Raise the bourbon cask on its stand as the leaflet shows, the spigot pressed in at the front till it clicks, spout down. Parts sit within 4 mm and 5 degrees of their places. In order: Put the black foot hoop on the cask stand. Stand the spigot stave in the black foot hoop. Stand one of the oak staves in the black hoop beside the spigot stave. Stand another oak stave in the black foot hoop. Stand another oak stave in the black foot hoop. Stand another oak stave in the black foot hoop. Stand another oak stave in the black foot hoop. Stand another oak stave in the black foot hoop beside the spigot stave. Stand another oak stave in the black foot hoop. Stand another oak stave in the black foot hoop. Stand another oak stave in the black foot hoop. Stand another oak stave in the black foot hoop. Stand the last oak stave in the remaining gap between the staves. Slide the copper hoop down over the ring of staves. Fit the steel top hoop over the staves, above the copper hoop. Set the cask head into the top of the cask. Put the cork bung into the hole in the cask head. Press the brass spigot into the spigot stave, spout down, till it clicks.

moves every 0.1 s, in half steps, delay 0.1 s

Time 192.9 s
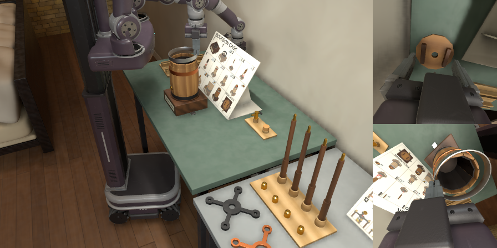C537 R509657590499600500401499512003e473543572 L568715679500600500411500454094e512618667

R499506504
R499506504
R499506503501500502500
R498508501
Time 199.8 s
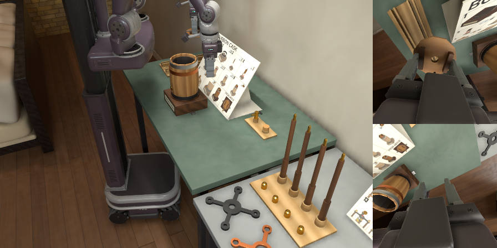C537 R520649530500600500504500400048e474542544 L509660674501600501487501401077e476545664

L455468384496472501500
L463474379496472501500
L472478379498474501500
L475480376498474501500
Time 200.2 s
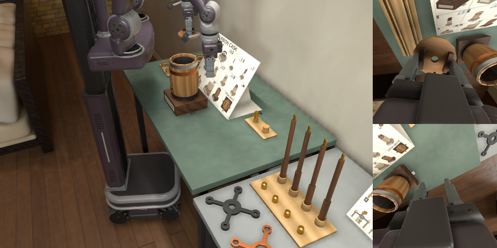C537 R520649529500600500504500400048e474542544 L501654649501600502508502400077e465538651

L479486375496476501500
L484492373496478501500
L493500372496478501500
L499504372496480499500
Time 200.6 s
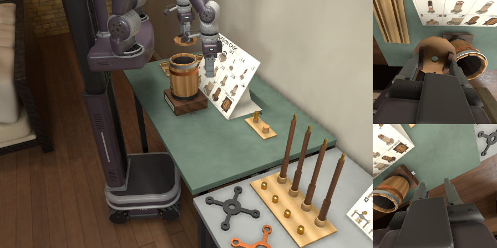C537 R520649529500600500504500400048e474542545 L497652623501600502525502403077e461537640

L501506378496482499500
L501506386496484501500
L500504414496488501500
L499502446497492499500
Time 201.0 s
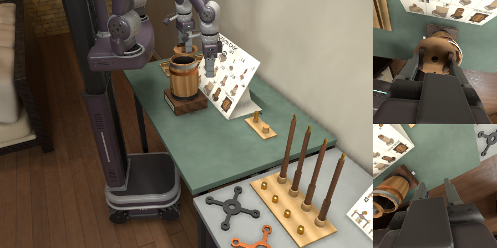C537 R520649529500600500504500400048e474542545 L497654598500600501537501407077e464541627

L498500475
hold
hold
hold
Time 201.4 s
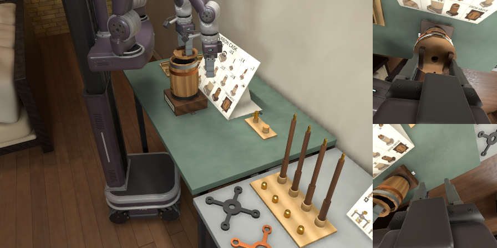C537 R520649529500600500504500400048e474542545 L497654593501600500539500408077e464543623

hold
hold
hold
R497496505 L499500504
hold
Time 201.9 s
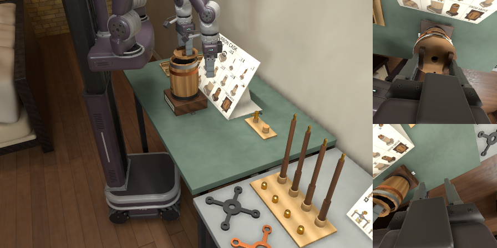C537 R520649529500600500504500400048e474542544 L497654593500600500539500408077e465543623

hold
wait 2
L496502501
L494506500
L492506501
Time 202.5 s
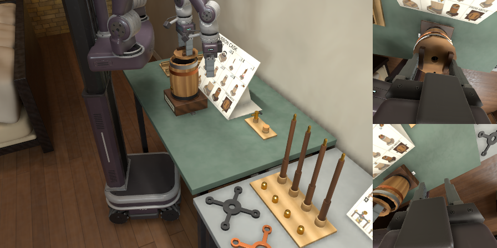C537 R520649530500600500504500400048e474542545 L497654593500600500539500408077e465543623

L492506501
L492506501
L492508501
L492508501500498500500
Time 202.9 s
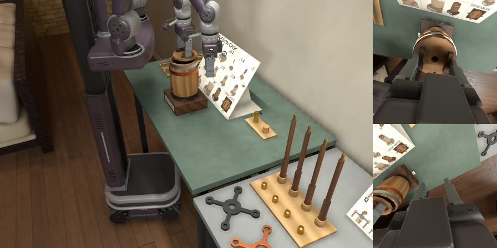C537 R520649530500600500504500400048e474542545 L496656593501600500539500408077e465544622

L491506499
L494506500
L494508502
L496508501
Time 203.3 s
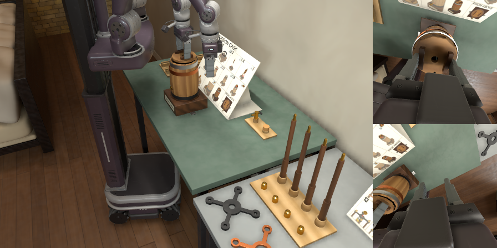C537 R520649530500600500504500400048e474542545 L495658593500600501540500408077e465544621

L496508501
L499508503
L499510503
L499510503
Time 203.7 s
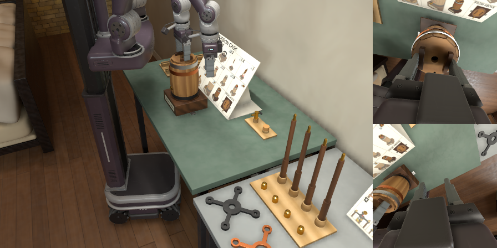C537 R520649530500600500504500400048e474542545 L495660593500600501540500408077e466546620

L498508501
L499508503
L497508503
hold
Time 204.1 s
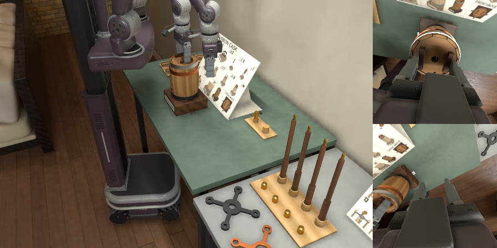C537 R520649530500600500504500400048e474542545 L495663592501600500540500408077e467547619

L497498503
hold
hold
hold
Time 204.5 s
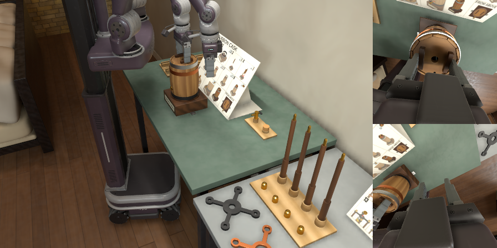C537 R520649530500600500504500400048e474542545 L495663593500600500540500408077e467547619

hold
hold
L499498503500500500511
hold
hold
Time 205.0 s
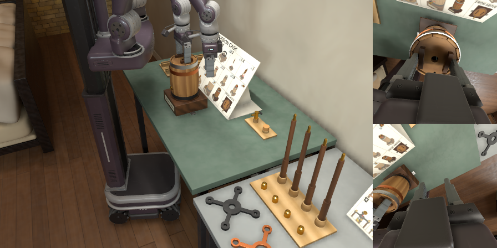C537 R520649530500600500504500400048e474542545 L495663593500600500540500408088e467547619

hold
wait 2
L497486503
L497474509
L493470532500504500500
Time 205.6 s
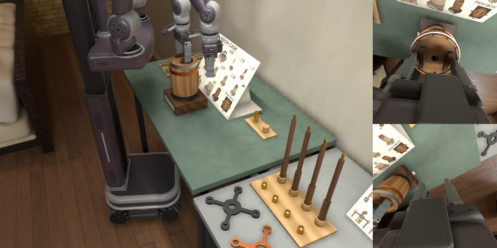C537 R520649530500600500504500400048e474542545 L495661593501600500540500408088e467546619

L488472561500506500500
L484474593500508500500
L485476616500510500500
L493480616501512502500
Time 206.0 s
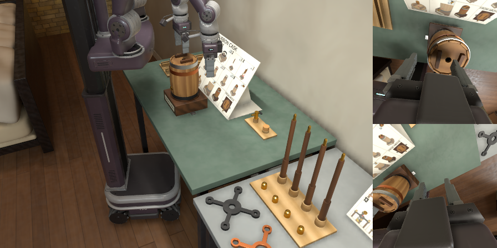C537 R520649530500600500504500400048e474542545 L493655607501600500535499407088e463541629

L507484607501510502500
L523486610503510501500
L532486620502512499500
L527486630502512499500
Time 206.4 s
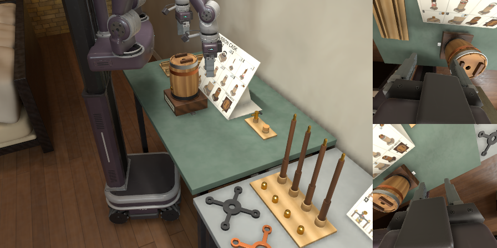C537 R520649530500600500504500400048e474542545 L496652631500600499528499404088e459537642

L514488636504510499500
L500490637504510499500
L485490635504510501500
L469490632504510501500
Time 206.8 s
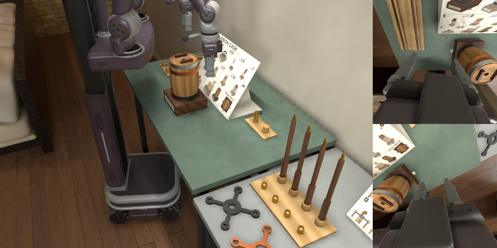C537 R520649530500600500504500400048e474542545 L498650659500600498520498402088e459536653

L457492627504510501500
L443492623504512501500
L433492618504512501500
L437492606504510501500
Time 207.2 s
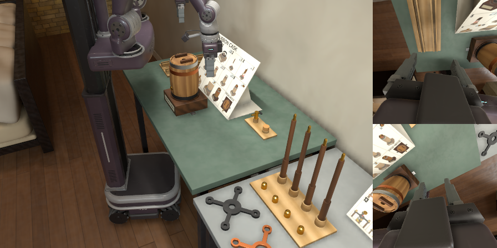C537 R520649530500600500504500400048e474542545 L489648686500600498511498401088e455535662

L452494591503510501500
L469496573503508501500
L483496552
L492498528503502503500
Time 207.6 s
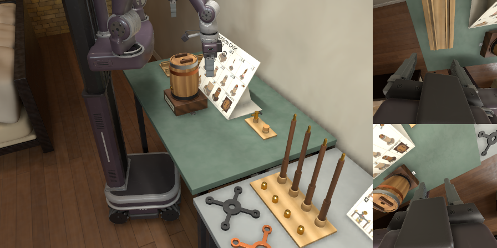C537 R520649530500600500504500400048e474542545 L480647704501600498505498400088e452536670

L497498509503502501500
hold
hold
hold
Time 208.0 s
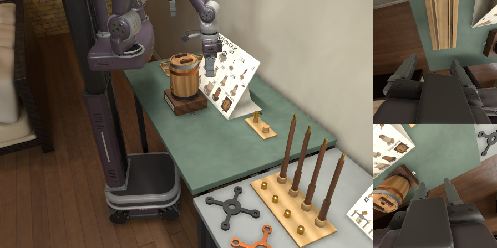C537 R520649530500600500504500400048e474542545 L480647706500600499504499400088e452536672

hold
hold
L499500498
hold
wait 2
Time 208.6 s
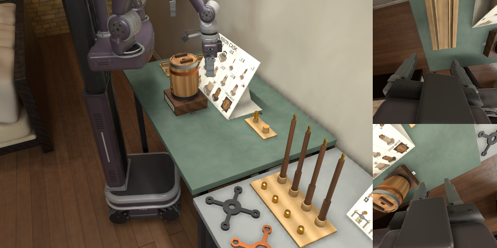C537 R520649530500600500504500400048e474542545 L480647706500600499504499400088e452536671

B500497503
B498489514
B497478529
B496467543
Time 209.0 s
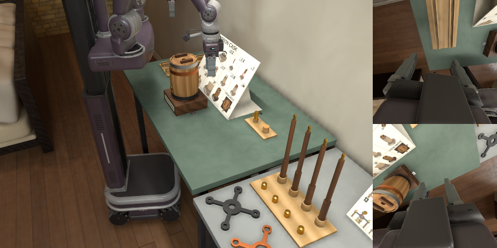C537 R522649531500600500507500400048e475542544 L477648705500600499507499400088e451536670

B495456555
B494449564
B494444571
B495443573
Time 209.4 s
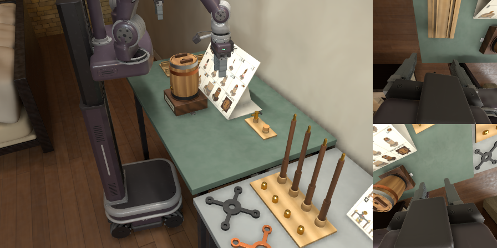C537 R532649528500600500524500403048e483542535 L458647692500600499524499403088e439536656

B495443573
B495445570
B495452561
B495460550
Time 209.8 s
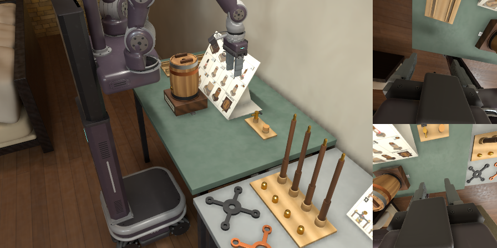C537 R545649529500600500543500410048e495542525 L438647674500600500544499410088e427536635

B496470538
B497482523
hold
hold
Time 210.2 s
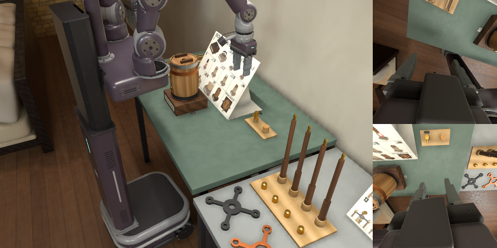C537 R551649529500600500552500415048e503542521 L431647664500600500552500415088e423536622

hold
hold
hold
R506514494
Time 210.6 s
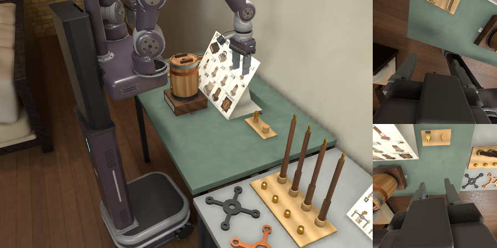C537 R550649530500600500552500414048e503542521 L430647665500600499552499414088e423536621

R516532497500496500500
R531558498500494500500
R544582499500492500500
R554598497500490500500
